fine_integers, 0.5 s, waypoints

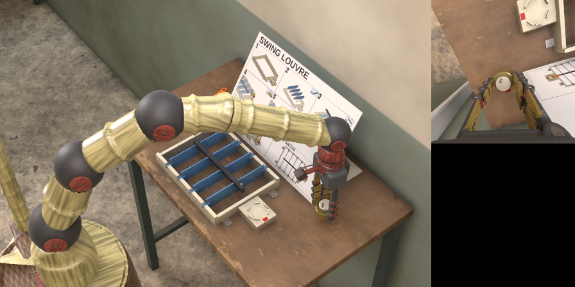R 685 -217 68, 1 0 -100, 12 99 0, 48. Base. Camera -43 -1093 1551, 29 61 -74, 88 -47 -4
68482,-21728,6819,1951,31256,20,4777,0,0,0

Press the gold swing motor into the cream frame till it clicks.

62893,-19809,7178,10919,29386,-21,3740,-15,-15,0
